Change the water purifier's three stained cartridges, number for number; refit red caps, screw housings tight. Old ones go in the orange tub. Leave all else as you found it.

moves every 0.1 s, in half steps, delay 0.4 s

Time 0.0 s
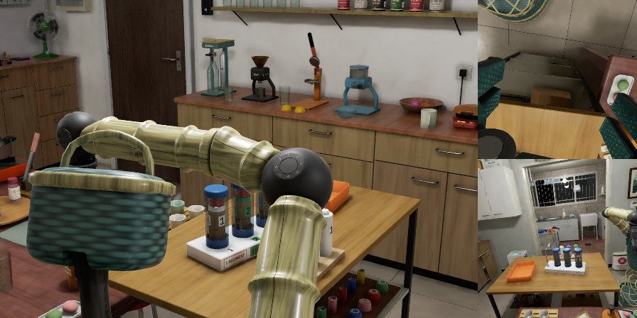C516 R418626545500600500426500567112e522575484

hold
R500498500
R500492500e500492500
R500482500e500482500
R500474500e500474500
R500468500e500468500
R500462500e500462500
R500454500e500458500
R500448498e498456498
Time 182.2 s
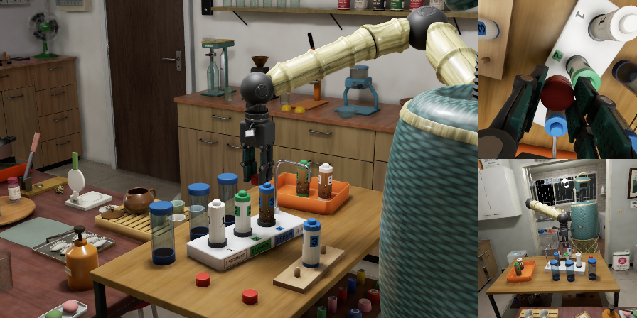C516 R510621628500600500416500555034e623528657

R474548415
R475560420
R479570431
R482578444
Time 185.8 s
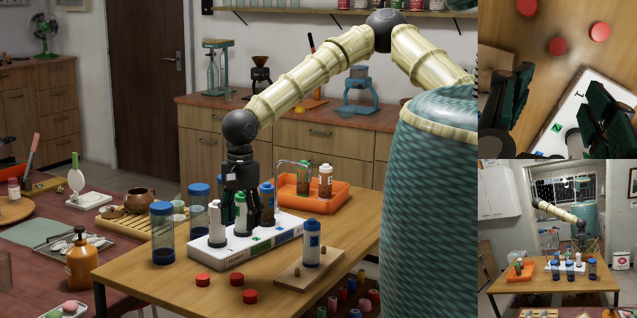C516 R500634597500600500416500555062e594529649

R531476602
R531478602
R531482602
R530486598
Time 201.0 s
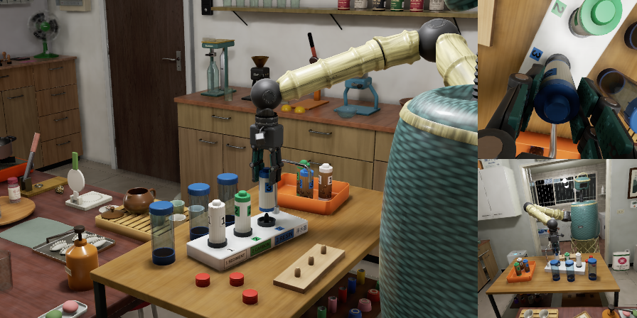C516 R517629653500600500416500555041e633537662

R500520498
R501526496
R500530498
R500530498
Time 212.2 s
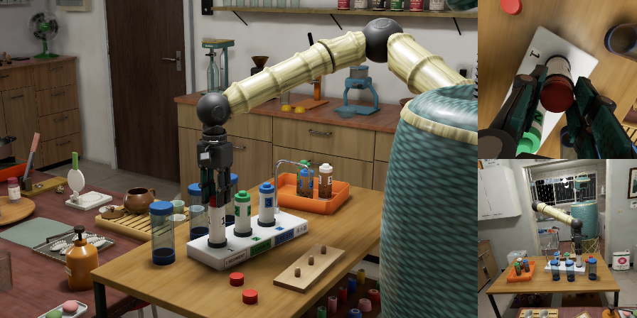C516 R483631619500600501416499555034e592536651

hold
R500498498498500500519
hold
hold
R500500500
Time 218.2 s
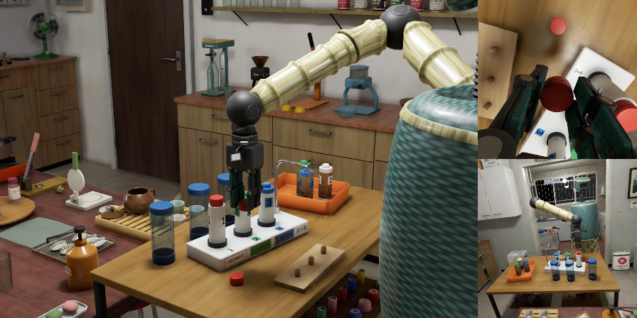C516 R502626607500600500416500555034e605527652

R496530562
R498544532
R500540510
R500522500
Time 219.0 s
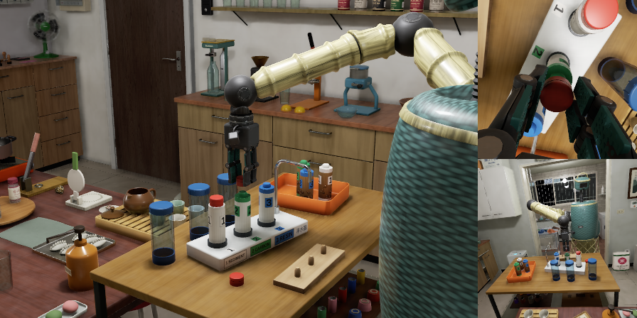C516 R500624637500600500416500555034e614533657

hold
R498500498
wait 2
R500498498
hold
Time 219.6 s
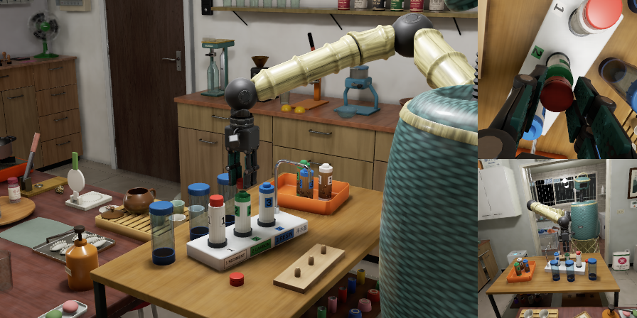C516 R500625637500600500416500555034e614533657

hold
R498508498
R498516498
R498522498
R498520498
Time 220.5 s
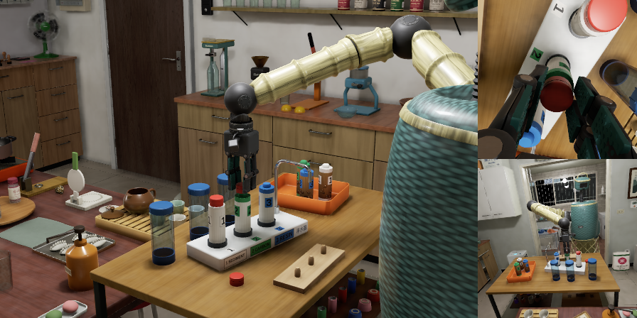C516 R500628636500600500416500555034e613534657

R500520498
hold
hold
R500508498
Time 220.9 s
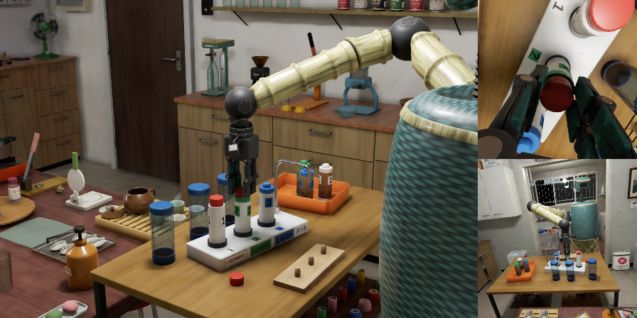C516 R500631636500600501416500555034e612535658

R500500498
R500498498
hold
hold
R500498498500500500519
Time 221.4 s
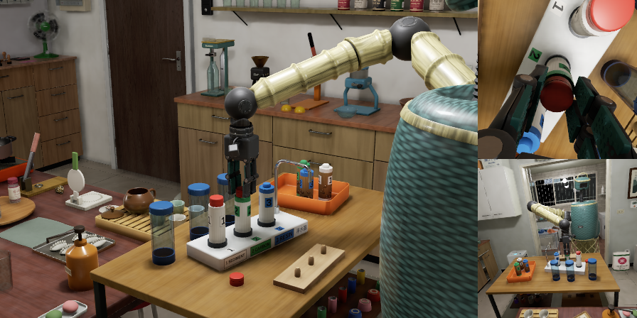C516 R500631636500600501416499555034e612535658

hold
hold
R500498500
R500486500
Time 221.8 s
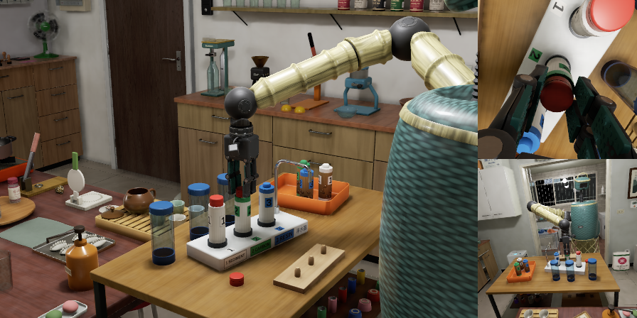C516 R500631636500600500416500555034e612535658

R500464500
R498450487
R497450465
R494464438
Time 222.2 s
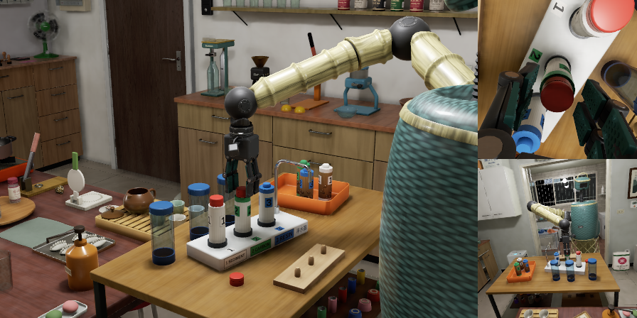C516 R500630636500600500416500555053e612535658

R493480411
R492496395
R490502392
R490514394
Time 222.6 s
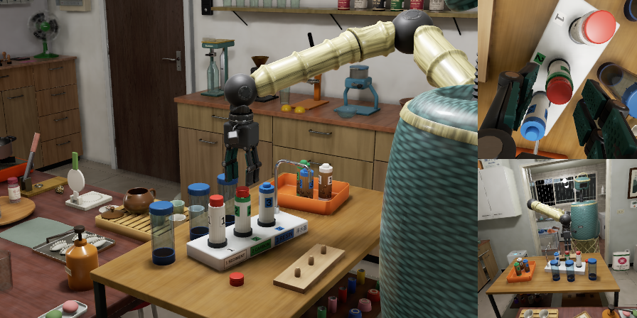C516 R500620631500600501416500555053e613531656

R491532398
R495554411
R496572428
R497588444
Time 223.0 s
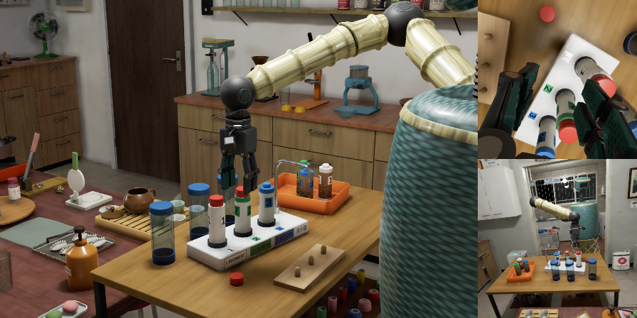C516 R498619609500600501416499555053e606525651

R498598459
R497600473
R499600484
R500584492
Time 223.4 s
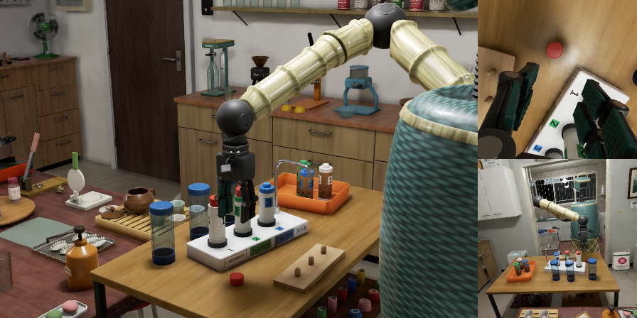C516 R496633591500600501416500555053e593526646

R500556498
R502532500
hold
hold
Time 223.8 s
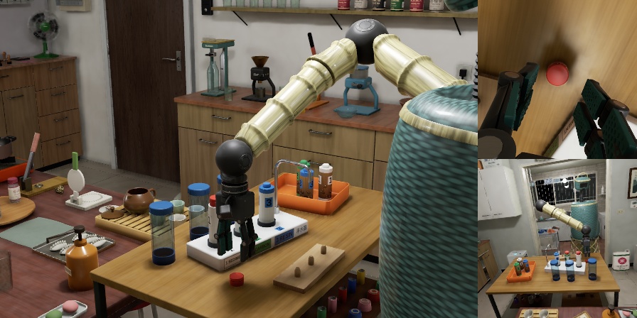C516 R496655585501600500416500555053e582536646

hold
hold
R498522498
R499542496
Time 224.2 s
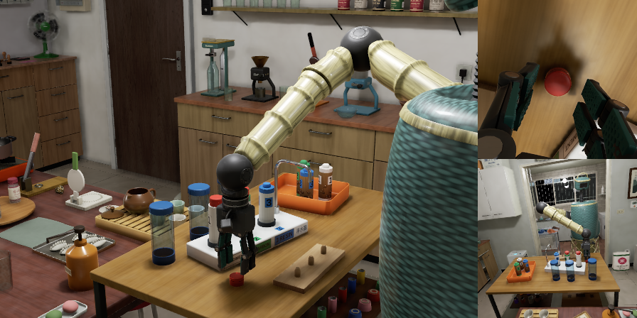C516 R496661585500600500416500555053e579540646

R500544498
R500530500
R500516498
hold
R500500500
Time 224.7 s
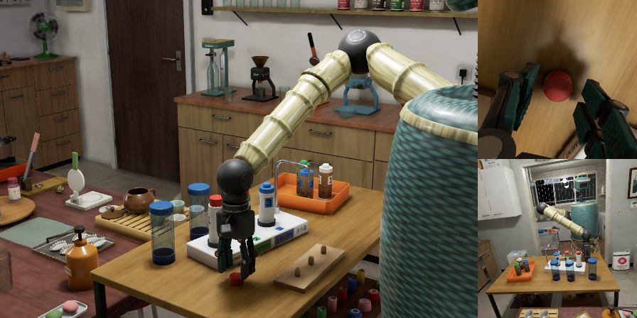C516 R496665585500600500416500555053e577543646

R500498500500500500460
R500498500500500500460
R500500500500500500460
R500502500500500500490
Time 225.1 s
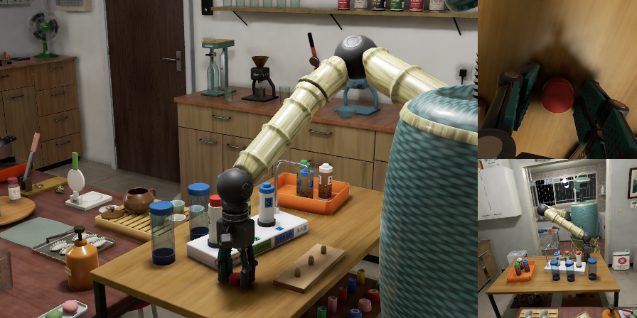C516 R496669585500600500416500555053e575545646

R500500500500500500490
R500500500500500500490
hold
hold
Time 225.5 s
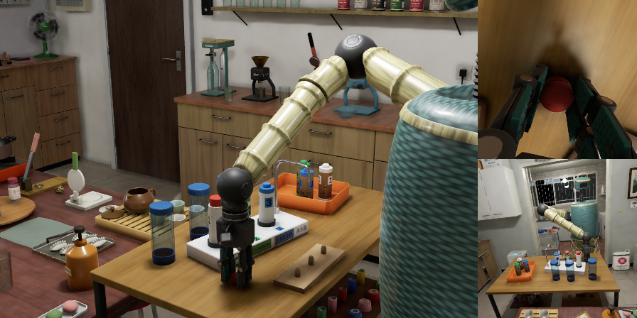C516 R496669585500600500416500555034e575545646

R500500498
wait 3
R500478500
R500452500
R501426504
R502410509
R503402515
R506402524
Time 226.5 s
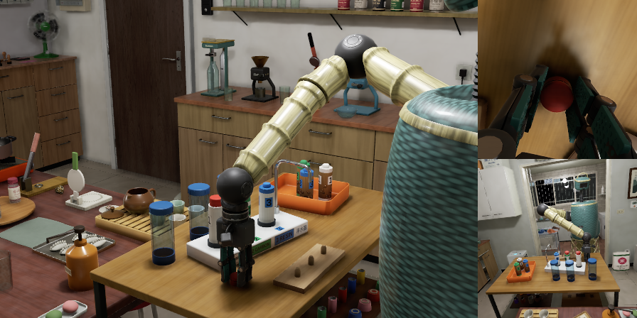C516 R496668585500600500416500555034e576544646

R510406534
R515412548
R519424561
R523438572
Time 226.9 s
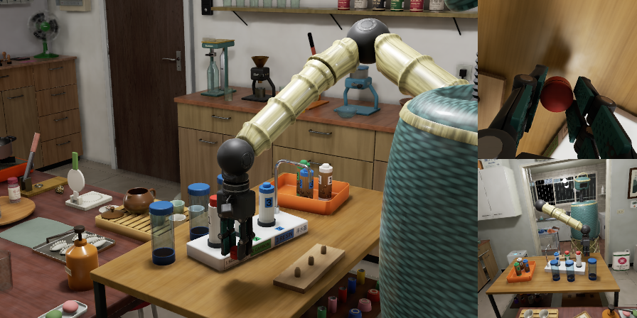C516 R497649587500600500416500555034e584534646

R525454582
R527466591
R528478595
R530486596
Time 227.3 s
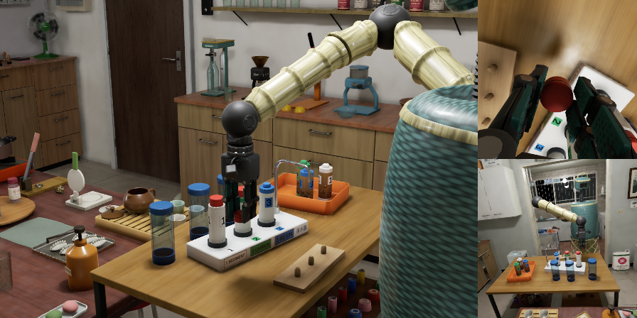C516 R499631595500600500416500555034e598526649

R530488598
R530490596
R530492598
R528496595
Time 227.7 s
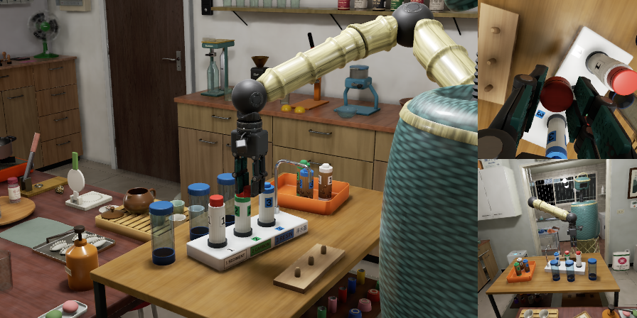C516 R506622616500600500416500555034e614526654

R526506587500500500500
R521516569
R512524541
R504528513
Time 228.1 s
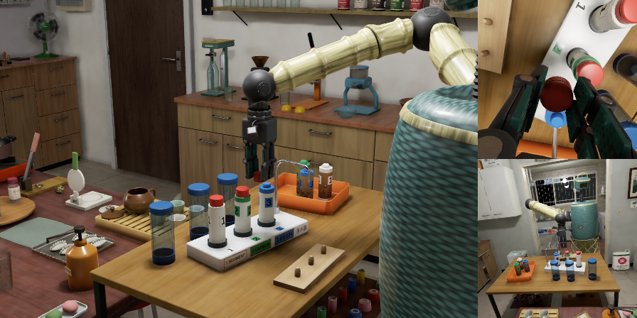C516 R513619638500600500416500555034e627530658

R500518500
R498506498
hold
hold
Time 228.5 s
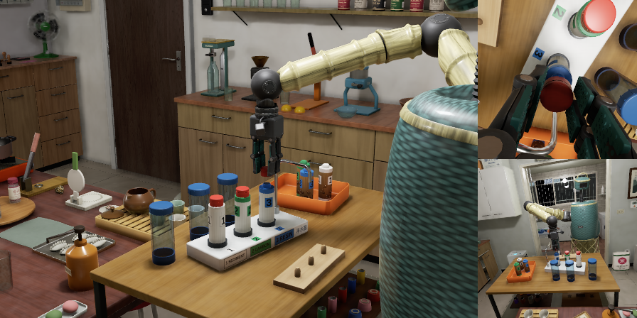C516 R517621653500600499416500555034e634534661

R498508498
R499516496
R499520496
R498520498
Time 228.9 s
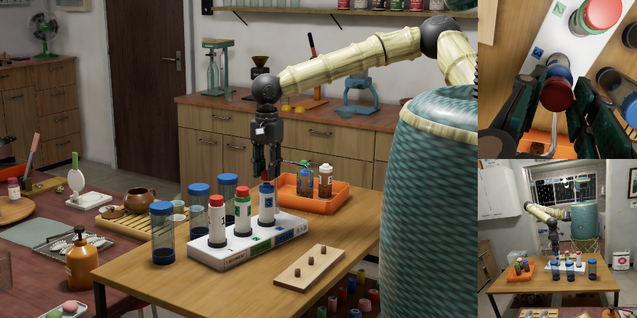C516 R517625653500600500416500555034e633535661

R500518498
R500518498
R500522498
R500522498
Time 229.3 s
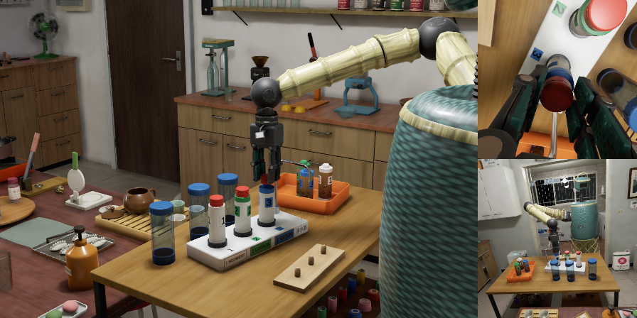C516 R517628653500600500416500555034e632536661

R500520498
hold
hold
R500510498
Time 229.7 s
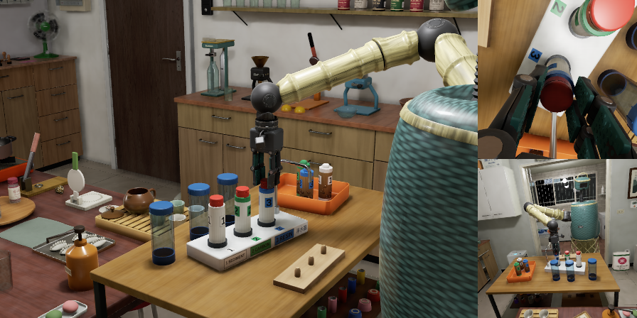C516 R517630653500600500416499555034e632537662

R500500498
R500498498
hold
hold
R500498498500500500519
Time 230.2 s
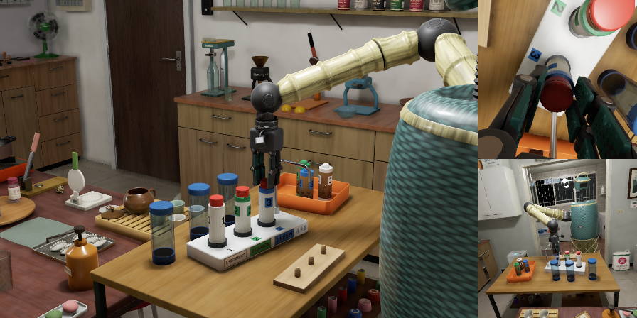C516 R517630653500600500416499555034e632537662

hold
hold
hold
R500486500
R500464500
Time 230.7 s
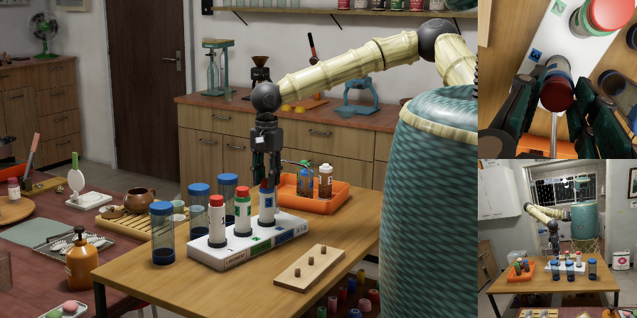C516 R517630653500600500416500555042e632537662

R491448494500490500525
R474448485500470500500
R448466474500454498500
R422486460500444498500
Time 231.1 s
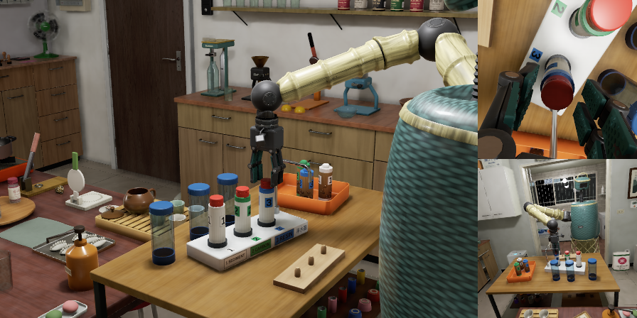C516 R517628653500600500416500555053e632537662

R408500451500438500500
R404504449500438500500
R404508449500438500500
R404512451500436502500
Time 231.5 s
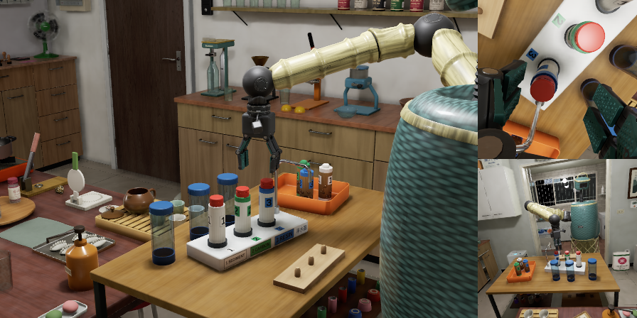C516 R509619649500600500405500532078e628533660

R406514451500438502500
R406512451500438502500
R406510451500438502500
R406512451500438502500
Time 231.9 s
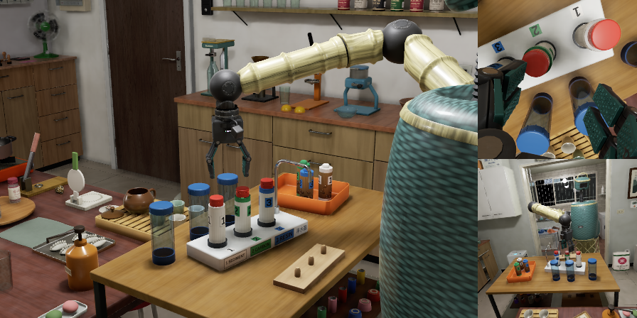C516 R488620638501600500401501484078e607537657

R408512451502438502500
R410512452502438502500
R422510460500438502500
R446506473500438502500
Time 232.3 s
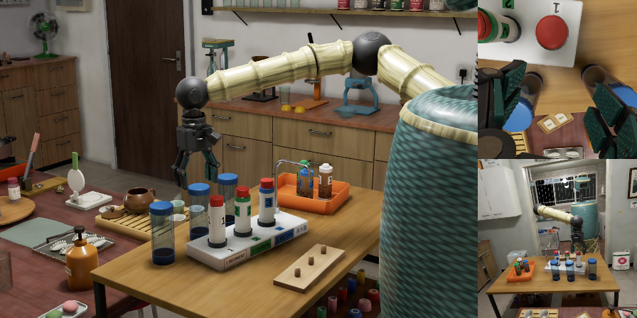C516 R467623627501600499420500440078e586544651

R470504486500452502500
R491500496502476502500
hold
hold
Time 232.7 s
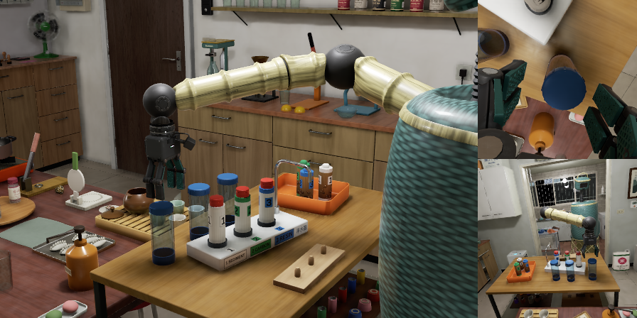C516 R449625618501600499456500410078e568551642

hold
hold
hold
R500500500
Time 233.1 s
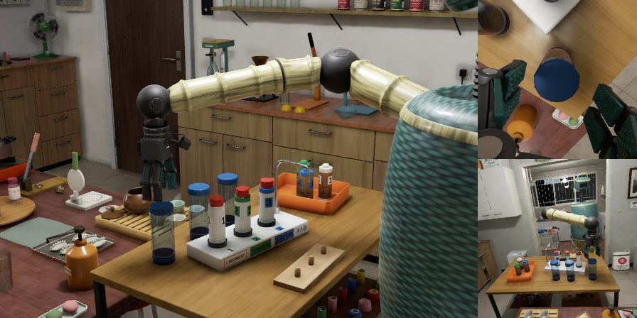C516 R447625617500600500472500404078e564554641

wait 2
R504518501
R506536501
R504550501
R502554500
R500542498
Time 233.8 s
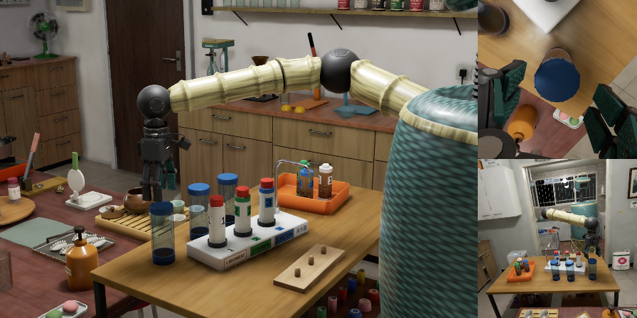C516 R447626617500600500472500404078e564554641

R500526498
hold
R500502500
R500500500500500500460
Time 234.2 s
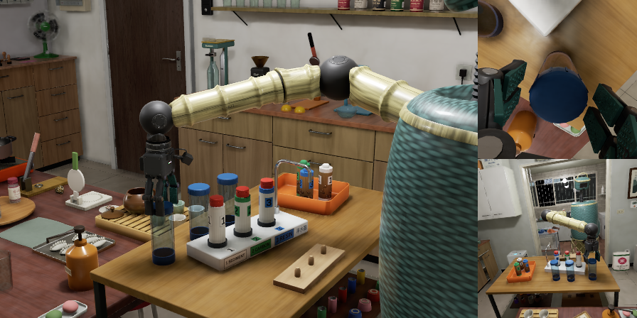C516 R448637617500600500472500404078e564558642

R500500498500500500460
R500500500500500500460
R500500500500500500490
R500500500500500500490
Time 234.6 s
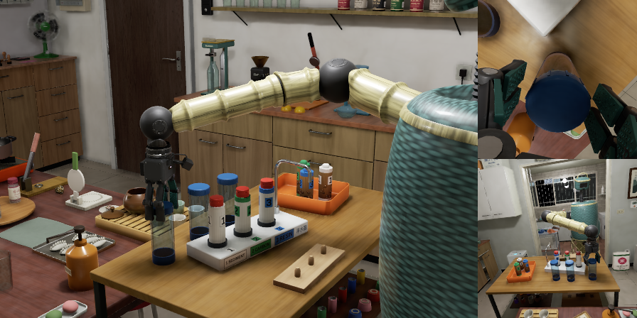C516 R448639617500600500472500404078e564560642

R500500500500500500490
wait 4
R500476498
R500450498500498500500
R502420500500492500500
R506404499500490500500
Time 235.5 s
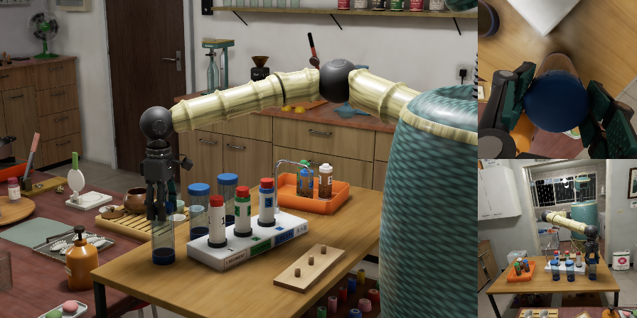C516 R448639617500600500472500404060e564560642

R510394500500488500500
R516398501500488500500
R524400503500490500500
R534402503500488498500
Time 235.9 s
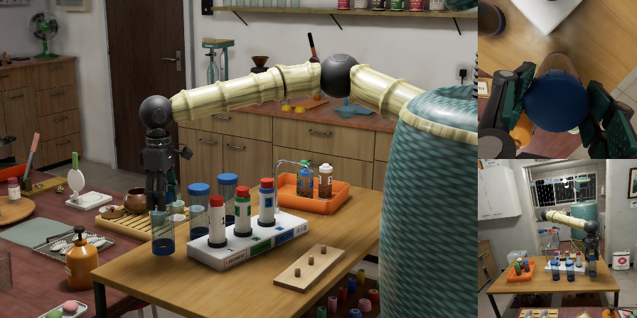C516 R448632617500600500473500404060e565556642

R553410502500488498500
R566422505500490500500e563454520
R584442506498488500500e578462529
R596464509498488498500
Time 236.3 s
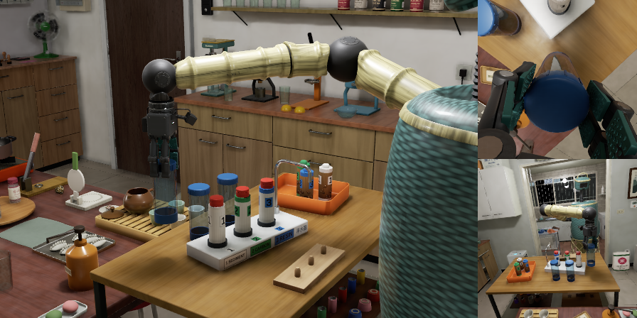C516 R451610617500600500482500402060e570545642

R594484508498488498500
R582500506498490498500
R552516504498492498500
R520526500
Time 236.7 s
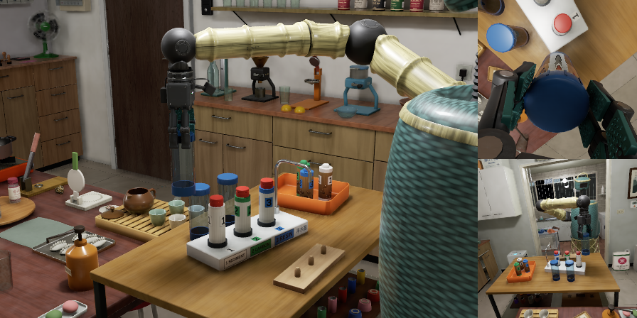C516 R466590618499600500492500400060e583535646

R502522498500498500500
hold
hold
hold
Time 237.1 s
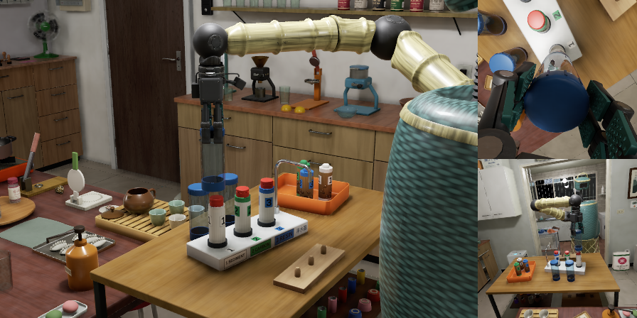C516 R483589620500600500499500400060e598534653

R502516500
R504536503
R504546503
R502550500
